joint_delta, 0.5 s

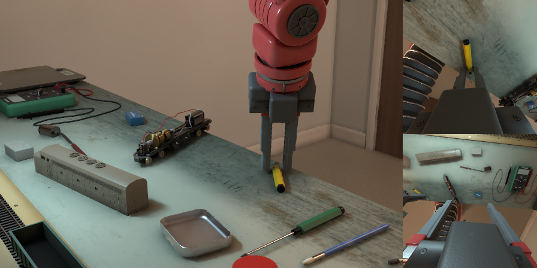R joints 70 35 -34 3 14 -36 2, 630 -332 1160, 0 0 -100, 0 -100 0, 80. L joints 23 29 -26 -10 22 -17 68, 524 -41 869, -21 -26 -94, 79 -62 0, 18. Torso joints 830. Camera 991 447 1140, -54 -78 -32, -82 58 -3

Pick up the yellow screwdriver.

R495498495500490502491500 L500500500500500500500482
